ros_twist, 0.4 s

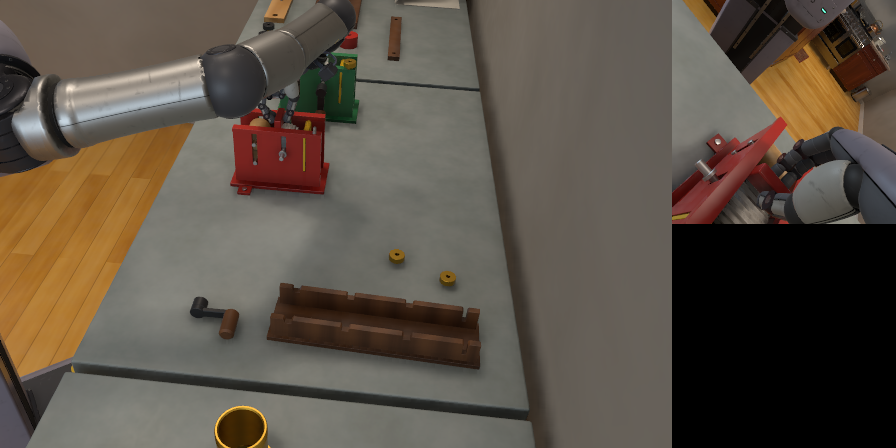R 495 -80 931, 4 -3 -100, -80 60 -5, 12, tips 13 29 105, 18 54 104, 4 54 103, -9 34 55. Base. Camera 33 -970 1515, 43 64 -64, 85 -53 4

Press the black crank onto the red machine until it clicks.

twist: {linear: {x: -0.053, y: -0.050, z: 0.091}, angular: {x: 0.00, y: 0.00, z: 0.00}}
gripper: {position: 0.026}
thumb: {thumb_x: 0.000, thumb_y: -0.018, thumb_z: 0.000}
index: {index_x: 0.002, index_y: 0.008, index_z: 0.001}
middle: {middle_x: 0.002, middle_y: 0.006, middle_z: 0.003}
ring: {ring_x: 0.000, ring_y: 0.000, ring_z: 0.000}
cmd_vel: {linear: {x: 0.000, y: 0.000}, angular: {z: 0.000}}
